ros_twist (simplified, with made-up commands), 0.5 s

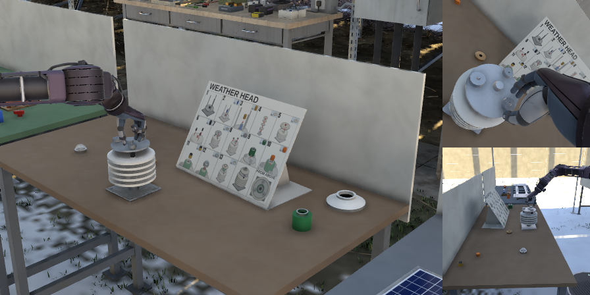R 537 -305 179, 0 0 -100, 97 -23 0, 33, tips 13 17 104, 21 62 105, 6 62 105, -8 34 55, -18 32 50. Base. Camera -751 -1354 791, 80 47 -36, 50 -87 -1

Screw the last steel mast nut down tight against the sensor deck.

twist: {linear: {x: -0.002, y: 0.000, z: -0.001}, angular: {x: 0.00, y: 0.00, z: 1.43}}
gripper: {position: 0.032}
thumb: {thumb_x: 0.000, thumb_y: 0.000, thumb_z: 0.000}
index: {index_x: 0.000, index_y: 0.000, index_z: 0.000}
middle: {middle_x: 0.000, middle_y: 0.000, middle_z: 0.000}
ring: {ring_x: 0.000, ring_y: 0.000, ring_z: 0.000}
little: {little_x: 0.000, little_y: 0.000, little_z: 0.000}
cmd_vel: {linear: {x: 0.000, y: 0.000}, angular: {z: 0.000}}
